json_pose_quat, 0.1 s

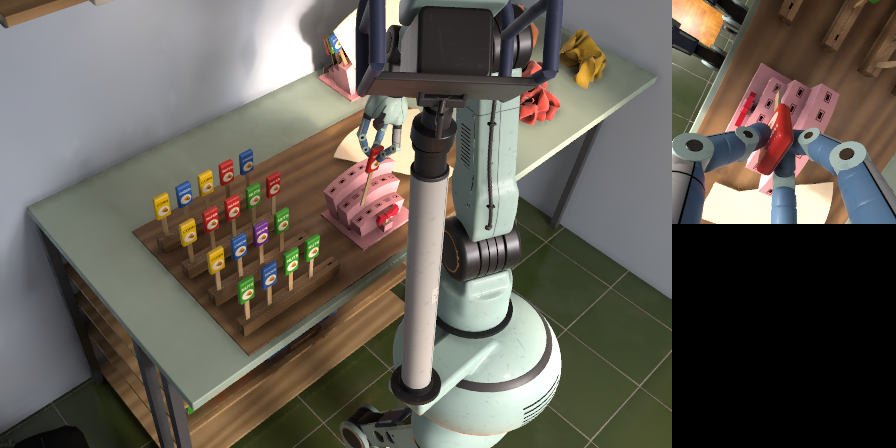R 324 -90 248, -1 22 -97, 100 1 -1, 6, tips 0 -19 146, 5 3 146, -6 3 146. Base. Camera -436 800 1242, 48 -50 -73, -67 -74 6
{"arm": {"position": [0.324, -0.090, 0.248], "rotation": [0.082, -0.700, -0.705, -0.077], "gripper": 0.006, "thumb": [0.000, -0.019, 0.146], "index": [0.005, 0.003, 0.146], "middle": [-0.006, 0.003, 0.146]}, "base": [0.000, 0.000, 0.000]}

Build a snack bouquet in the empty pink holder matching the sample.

{"arm": {"position": [0.323, -0.143, 0.245], "rotation": [0.099, -0.698, -0.703, -0.093], "thumb": [0.000, -0.005, 0.139], "index": [-0.013, -0.007, 0.132], "middle": [0.011, -0.007, 0.133]}}
